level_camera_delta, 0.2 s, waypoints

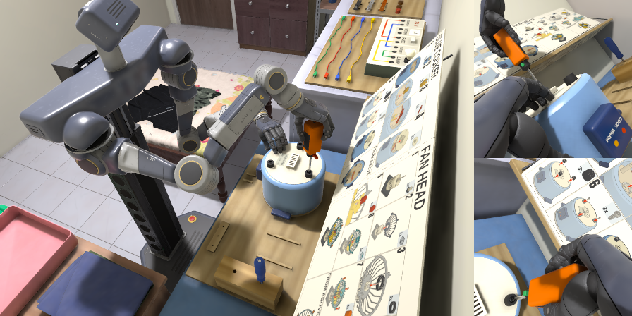R 153 656 725, 3 100 -6, 99 -2 10, 35, tips 3 17 124, 22 64 124, 6 70 125, -12 75 122, -27 66 109. L 44 855 862, 25 69 -68, -24 72 65, 84, tips 15 3 124, 21 -96 125, 4 -96 125, -12 -97 122, -27 -96 107. Base. Camera 1003, -7 71 70, 99 10 0

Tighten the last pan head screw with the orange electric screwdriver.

R501506498500502501485t522535491i499494498m499492498r499492498l500500500 L501505500502500501485t500501500i500508501m500506501r500500500l499498499 B500500500
